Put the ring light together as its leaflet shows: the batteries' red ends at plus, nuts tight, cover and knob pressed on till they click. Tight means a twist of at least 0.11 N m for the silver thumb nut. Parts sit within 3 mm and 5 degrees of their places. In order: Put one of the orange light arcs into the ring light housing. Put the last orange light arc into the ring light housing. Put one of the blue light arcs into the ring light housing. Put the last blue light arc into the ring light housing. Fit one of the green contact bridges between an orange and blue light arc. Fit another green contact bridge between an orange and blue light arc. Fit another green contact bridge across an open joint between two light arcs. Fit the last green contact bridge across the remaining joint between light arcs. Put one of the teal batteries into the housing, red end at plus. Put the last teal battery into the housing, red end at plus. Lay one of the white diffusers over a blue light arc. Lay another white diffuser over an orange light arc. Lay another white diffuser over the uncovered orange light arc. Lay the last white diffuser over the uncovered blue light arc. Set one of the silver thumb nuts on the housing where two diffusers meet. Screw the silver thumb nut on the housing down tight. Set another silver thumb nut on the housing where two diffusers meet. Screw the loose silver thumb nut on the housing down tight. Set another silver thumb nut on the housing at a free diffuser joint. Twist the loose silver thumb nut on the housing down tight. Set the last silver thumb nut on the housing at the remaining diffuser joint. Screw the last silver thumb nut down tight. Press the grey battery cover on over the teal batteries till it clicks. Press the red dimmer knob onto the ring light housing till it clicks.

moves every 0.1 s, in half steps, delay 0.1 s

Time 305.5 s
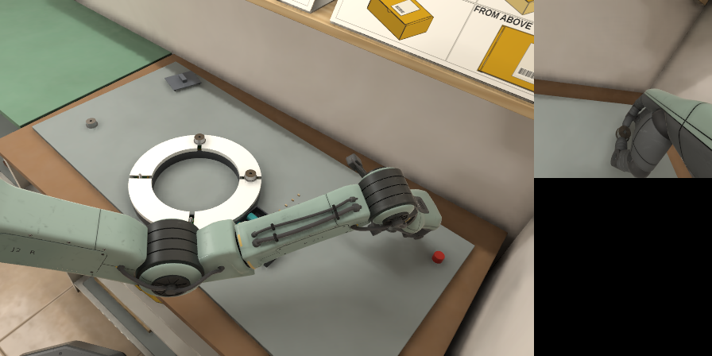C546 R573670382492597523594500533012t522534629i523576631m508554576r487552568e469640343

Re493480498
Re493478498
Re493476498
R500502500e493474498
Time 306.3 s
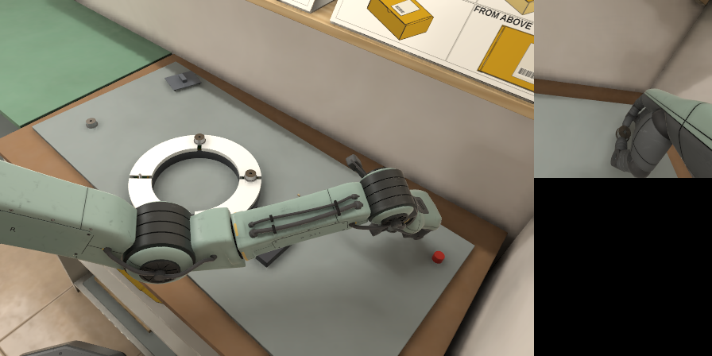C546 R573670382492597523594500533012t522534629i523576631m508554576r487552568e466627342

Re496464500
Re496462500
Re497462499
Re497462499
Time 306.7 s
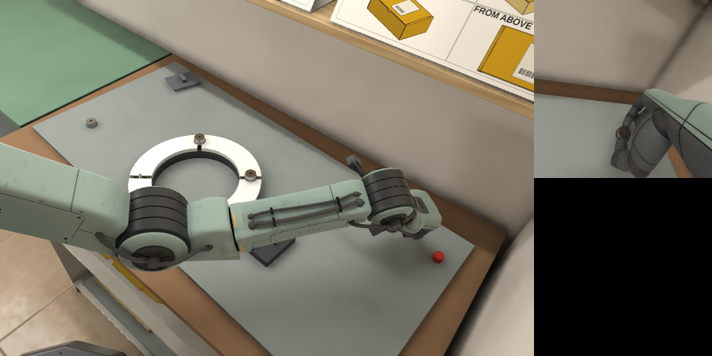C546 R573670382492597523594500533012t522534629i523576631m508554576r487552568e465619342

R500498500e500460500
Re500458500
Re502460499
Re502462499
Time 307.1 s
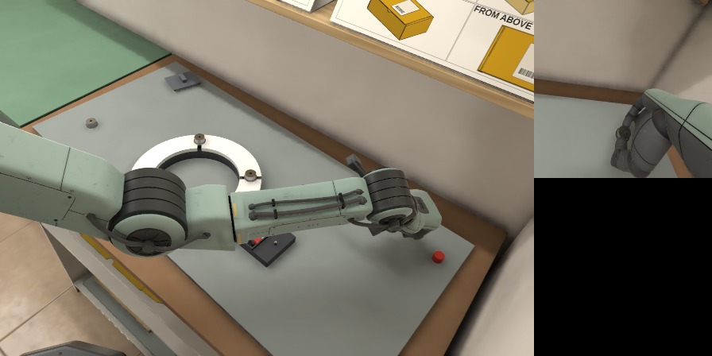C546 R573670382492597523594500533012t522534629i523576631m508554576r487552568e465609342

Re502466499
R500498500e502470499
Re503474501
Re503476501
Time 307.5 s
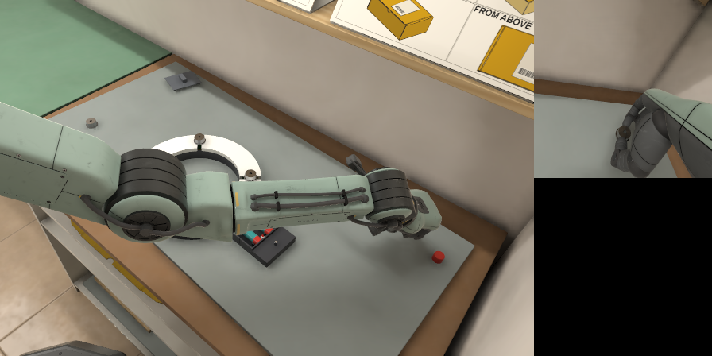C546 R573670382492597523594500533012t522534629i523576631m508554576r487552568e466602342

hold
Re502486499
R500498500
hold
